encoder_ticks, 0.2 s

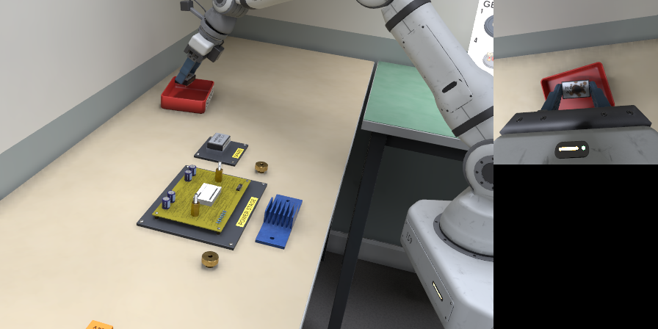R joints 42 44 70 15 42 -29, 643 -480 70, 43 -17 -89, -37 -93 0, 53. Torso joints 366. Base. Camera 620 831 540, -10 -87 -48, -99 6 9
2529,2543,2844,2214,2521,1713,53,366,0,0,2048

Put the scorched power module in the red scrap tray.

2530,2542,2847,2215,2518,1712,43,366,0,0,2048
